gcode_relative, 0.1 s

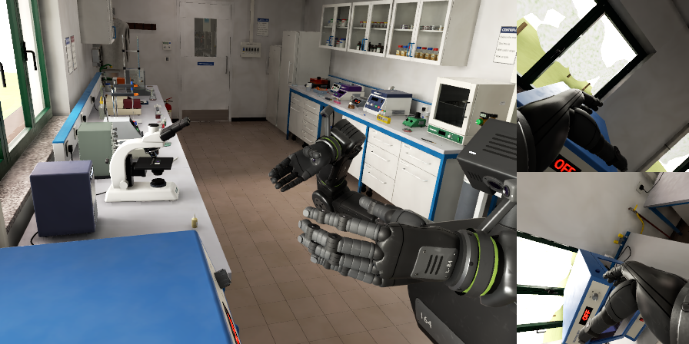R 360 -242 1520, 51 85 10, 75 -39 -53, 81, tips 13 -10 103, 18 89 104, 3 90 105, -11 90 102, -24 88 86. L 453 117 1599, 43 -90 6, -90 -43 -10, 81, tips 13 10 103, 18 -89 104, 3 -89 105, -11 -90 102, -24 -88 86. Camera 658 466 1780, -28 -90 -34, -96 28 5

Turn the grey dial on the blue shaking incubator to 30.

T1 G91 G1 X0.9 Y6.1 Z-7.1 A1.7 B2.0 C3.1 S80.6
